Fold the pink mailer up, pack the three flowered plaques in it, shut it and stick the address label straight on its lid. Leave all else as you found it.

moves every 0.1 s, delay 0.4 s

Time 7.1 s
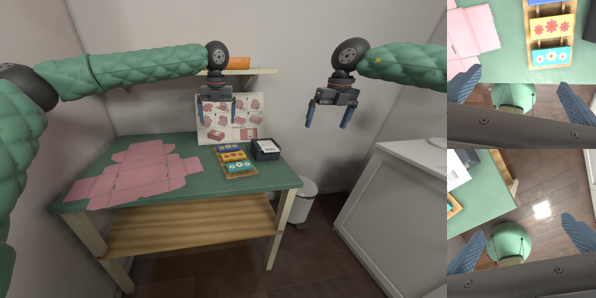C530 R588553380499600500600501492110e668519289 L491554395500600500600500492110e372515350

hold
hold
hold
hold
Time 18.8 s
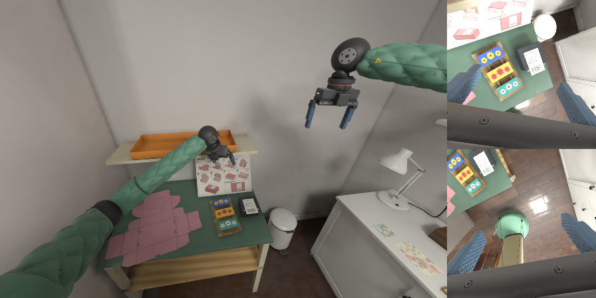C530 R587554379500600500600500492110e671519286 L497625423533589530588481457110e385625340

L476531501502497501500e507529477
L475531500502497502500e507527476
L474532498502496503500e507526476
L474531497502496503500e506524477
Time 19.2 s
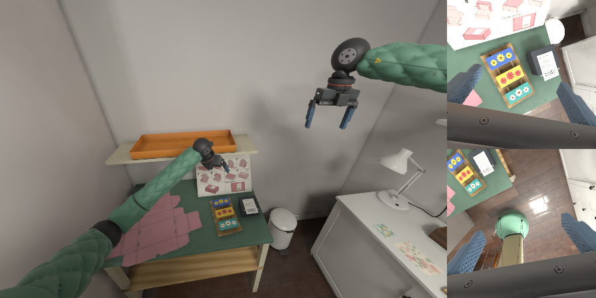C530 R587553379500600500600500492110e671519286 L489639425532588534590483460110e386640329

L474531496501497503500e505523477
L474528496501497503500e505520479
R498498499 L474528494501496503500e505518478
L475527493501497503500e505517479
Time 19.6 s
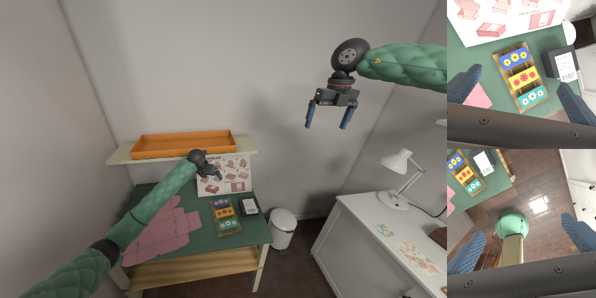C530 R587554380500600500600500492110e671519286 L477655425527588538593487465110e386655315

L475525493500497503500e505515481
L476525493500497503500e505514482
L478522492500497503500e505512484
L480519492500498503500e504510486
